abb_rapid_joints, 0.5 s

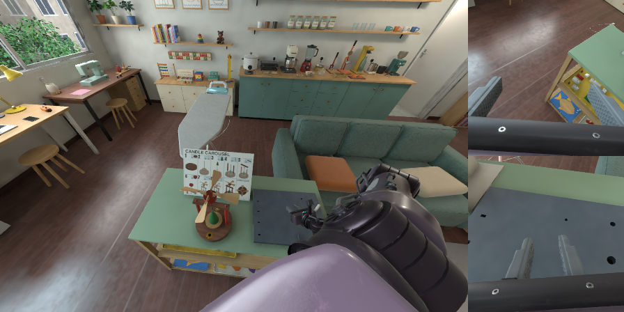R joints 18 71 -112 77 55 -24 -77, 304 -536 94, 75 -27 -60, -34 -94 0, 32. L joints -1 113 -111 141 74 1 -112, 240 397 347, 83 -2 -56, 7 -99 13, 110. Torso joints 916. Base. Head -34 43. Camera 135 -32 873, 60 -42 -69, -56 -83 1
T_ROB_R: MoveAbsJ [17.7,71.3,-112.2,77.3,55.4,-23.8,-77.2], vmax, fine, tool0;
T_ROB_R: g_MoveTo 31.7;
T_ROB_L: MoveAbsJ [-0.7,113.1,-110.6,140.6,74.0,0.9,-111.8], vmax, fine, tool0;
T_ROB_L: g_MoveTo 110.0;
Set_torso [916.4];
Set_base [0.0,0.0,0.0];
Set_head [-34.2,43.1];

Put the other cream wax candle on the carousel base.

T_ROB_R: MoveAbsJ [12.3,73.1,-109.8,76.0,51.0,-36.5,-59.7], vmax, fine, tool0;
T_ROB_L: MoveAbsJ [-0.7,113.2,-110.6,140.6,74.0,0.9,-111.7], vmax, fine, tool0;
Set_base [0.0,0.1,0.0];
Set_head [-34.0,43.1];
